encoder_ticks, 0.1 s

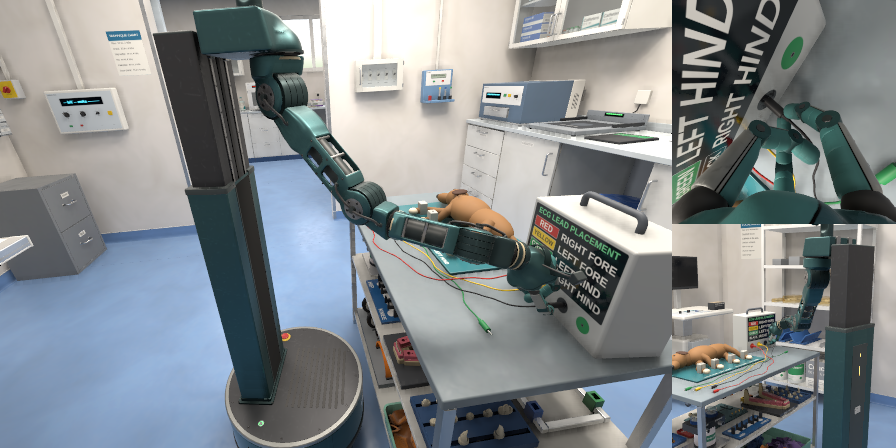R joints 34 38 50 -116 40 -70, 678 -264 51, 53 4 -84, -84 -5 -53, 16, tips 0 29 105, 8 4 152, -9 5 154. Torso joints 622. Base. Camera 267 -830 518, -8 91 -42, 100 6 -5
2429,2484,2617,725,2501,1253,16,0,29,105,8,4,152,-9,5,154,622,0,0,2048

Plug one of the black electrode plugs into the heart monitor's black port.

2421,2507,2574,750,2483,1223,17,0,29,105,-9,-5,142,9,-5,142,622,0,0,2048
